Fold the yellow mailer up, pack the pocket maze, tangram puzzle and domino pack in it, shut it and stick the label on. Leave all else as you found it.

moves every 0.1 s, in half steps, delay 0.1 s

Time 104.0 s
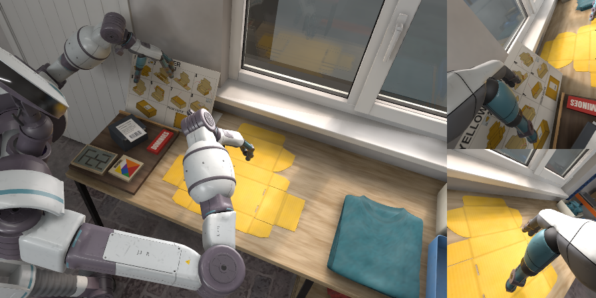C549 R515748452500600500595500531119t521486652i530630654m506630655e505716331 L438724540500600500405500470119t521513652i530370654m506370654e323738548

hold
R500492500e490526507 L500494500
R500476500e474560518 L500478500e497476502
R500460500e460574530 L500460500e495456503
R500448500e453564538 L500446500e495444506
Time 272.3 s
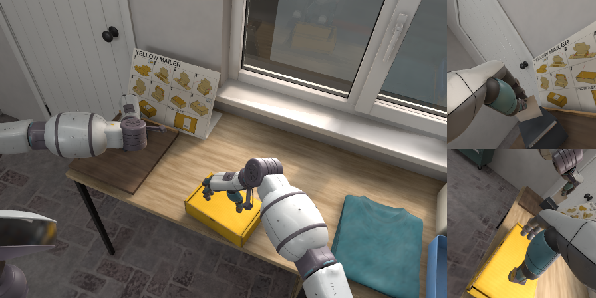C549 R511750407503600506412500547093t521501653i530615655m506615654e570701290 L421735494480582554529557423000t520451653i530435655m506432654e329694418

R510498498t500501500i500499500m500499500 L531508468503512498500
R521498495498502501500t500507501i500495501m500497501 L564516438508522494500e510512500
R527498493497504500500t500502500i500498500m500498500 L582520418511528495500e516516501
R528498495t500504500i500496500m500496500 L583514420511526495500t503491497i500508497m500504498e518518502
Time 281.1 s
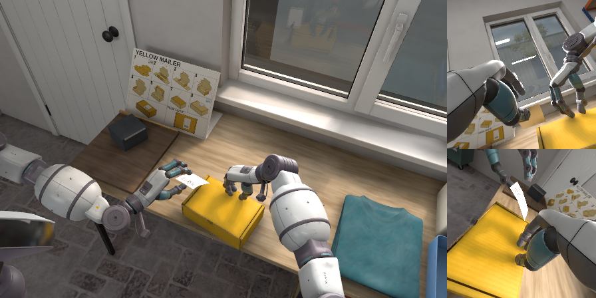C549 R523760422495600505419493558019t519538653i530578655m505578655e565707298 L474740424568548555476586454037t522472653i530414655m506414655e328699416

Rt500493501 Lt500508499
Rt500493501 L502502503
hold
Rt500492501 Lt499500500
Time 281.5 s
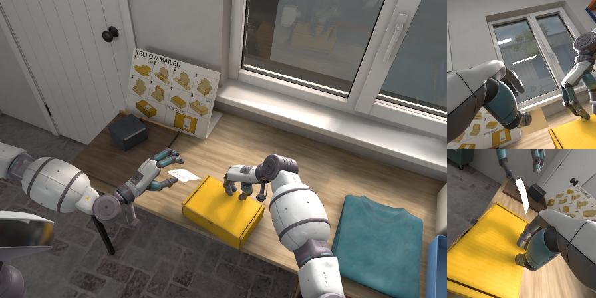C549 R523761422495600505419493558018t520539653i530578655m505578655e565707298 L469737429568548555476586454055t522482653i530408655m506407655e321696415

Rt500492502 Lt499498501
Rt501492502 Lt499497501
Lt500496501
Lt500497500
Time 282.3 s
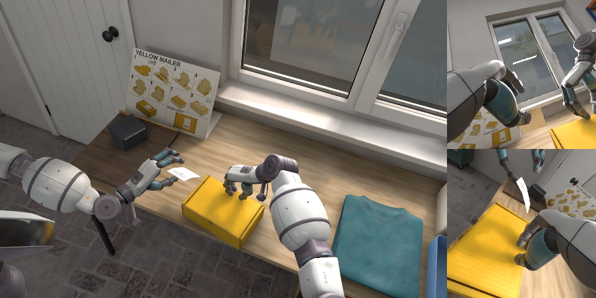C549 R523761423495600505419493558019t520539653i530578655m505578655e565707298 L469737429568548555476586454050t521478653i530408655m506407655e321696415

R503520498 L506502501498500501500i500502500m500502500
R508518504 L518500495497500502500t500498499i500503499
R512516514t502492502 L532498490496500505500t501494499i500505499m500502499
R515514519 L543498485495500506500t501491499i500506499m500503499e543498516
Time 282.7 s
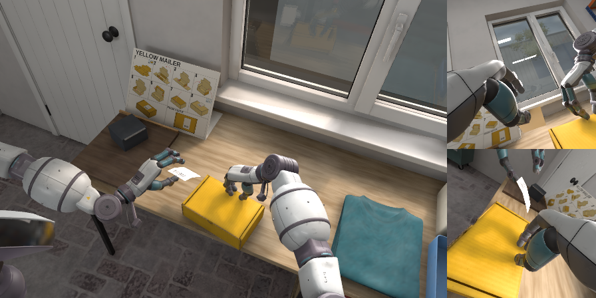C549 R523761423495600505419493558019t522538653i530578655m505578655e564707299 L470737428568549554476585453047t521476653i530409655m506408655e322696415

R518510519t497493502 L547500484495500506500t500493499m500502499e549496517
R521490512499500498500t493494502 L552502481496502505500t500494499i500504499e553500517
R523470501498498497500t492494502 L557502480496502505500t500499500i500501500e559504515
R526462484497498495500t496501500 L557504477496502505500t500498500i500501500m500501500e564506514
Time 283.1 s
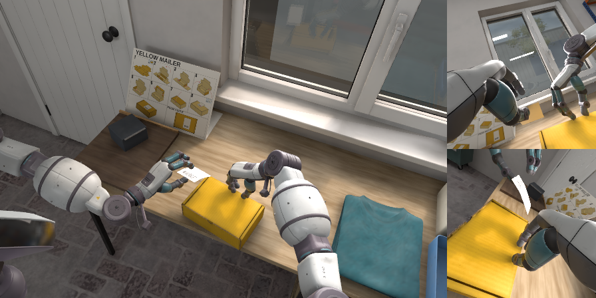C549 R526760426495600503419494558023t524534654i530578655m505578655e563707302 L479737424566553552472583451035t522468652i530415654m506410654e332696418

R532464473497498492500t499506499 L558502474495500503500t500501500i500499500m499500500e565508513
R538476464495498493500t501506498 L557506473495500503500t500498500i500501500m500501500e566510510
R540486463495498493500t501504499 L558506474t500501500i500499500m500499500e565510509
R542492463495500493500 L557508477498502504500t500499500i500501500m501500500e562510505
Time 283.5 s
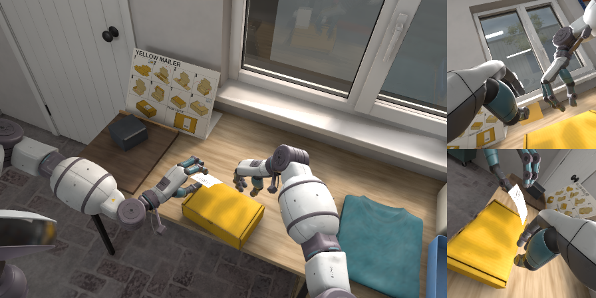C549 R533753421500600501418499557021t521536654i530578655m505578655e566702299 L491738419565557550470580449034t522467652i530415654m506411654e345697421

R544492462495500493500t500501500 L556508475498502504500t500502500i500499500m500499500e564508504
R543492460495498493500 L556508475496500505500t500499500i500501500m500501500e563508502
R540492463495498493500 L558506474495500503500t500501500i500499500m499500500e564508501
R526494477 L558506474t500498500i500501500m500501500e563508500
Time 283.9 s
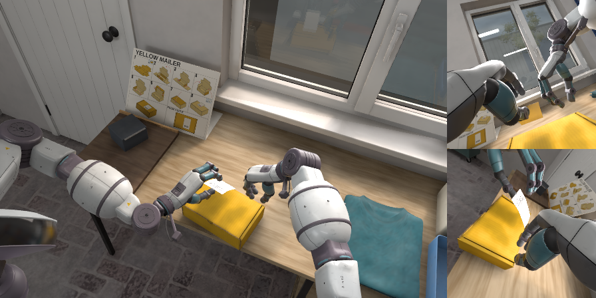C549 R541752413504600498417505556019t521538654i530578655m505578655e569699292 L502740414564560549467578447034t522467652i530415654m506410654e358699421

R509500491497500500500 L553506478498502504500e558506499
L534504486t500494499i500506499m500505500e538504498
L512502496498500501500t500494499
Lt500494499i500505499m500504499
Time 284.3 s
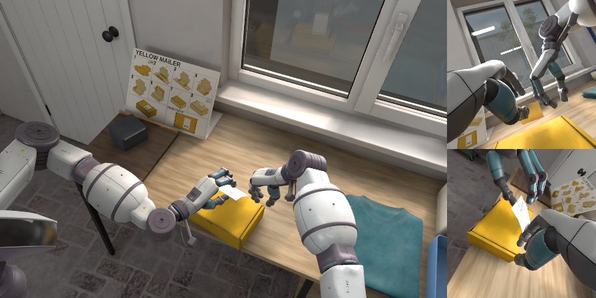C549 R545751410506600496417507556019t521538654i530578655m505578655e570698290 L513741410563562547465576446030t522465652i530417654m506412654e369700421

Lt500496500i500504500m500503500
R500500500 Lt500497500m500503500
Lt500497500i500503500m500503500
Lt500496500i500503500m500504500
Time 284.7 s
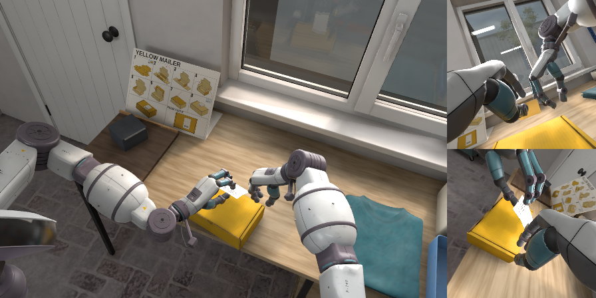C549 R544751410506600496417507556019t521538654i530578655m505578655e570698290 L512741410563562547465576445018t522459651i530423653m506417654e369700421

L501502502i500503500
Lt500497499i500503500m500503500
Lt500497499i500504499m500503499
Lt500497499m500503499
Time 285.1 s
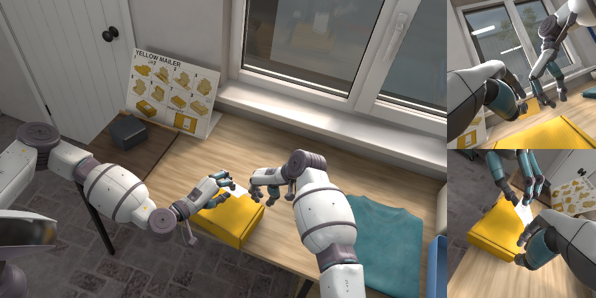C549 R545751410506600496417507556019t521538654i530578655m505578655e570698290 L513741410563562547465576445011t522455651i530427653m506421653e369701421

Li500502500
Lt500498500i500501500m500502500
Li500501500
Lt500498500i500502500
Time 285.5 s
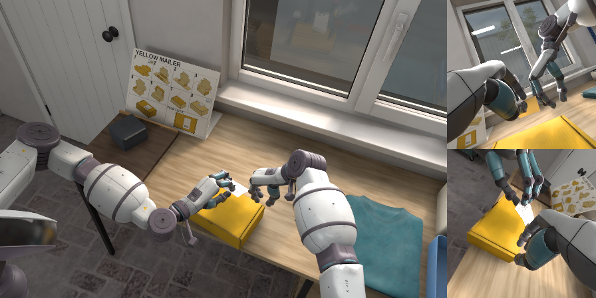C549 R545751410506600496417507556019t521538654i530578655m505578655e570698290 L513741410563562547465576445005t522452650i530430653m506424653e369701421

Lm500502500
L499502498t500498500i500502500
R491502501 L493516490m500502500
R480504502 L486534480500498500500t500498500i500502500e500524493
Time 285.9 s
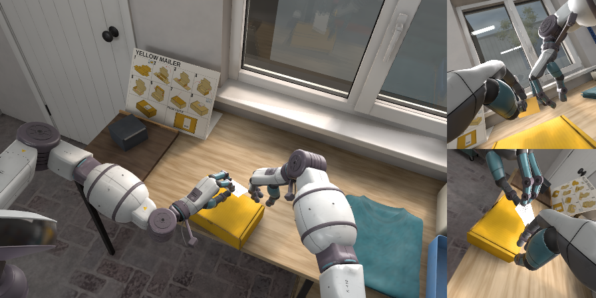C549 R545751410506600496417507556019t521538654i530578655m505578655e570698290 L513741410563562547465576445002t523450650i530431653m506426653e369701421

R473506504 L482546474m500502501e503532490
R473506504 L483544473500498500500t500499500e503532490
R473506504 L486542476500498500500t499501500i500500501e502532489
R473504504 L489538481t499503501e500526490
